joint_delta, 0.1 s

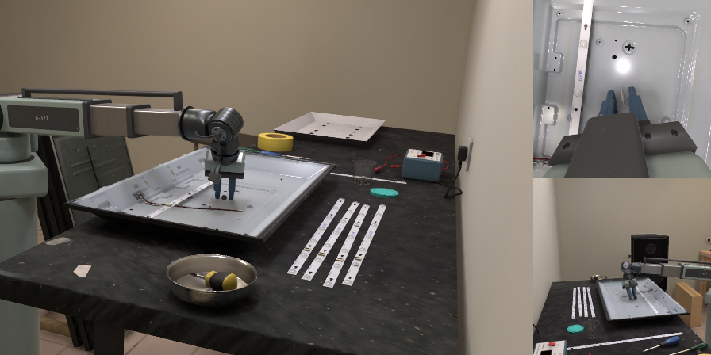R joints 55 95 112 120 27 -107 -110, 517 -509 24, 24 42 -87, 87 -50 0, 24. Camera -118 -1798 433, 49 84 -24, 87 -49 7

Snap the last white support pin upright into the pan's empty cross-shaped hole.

R491508498498465509502500
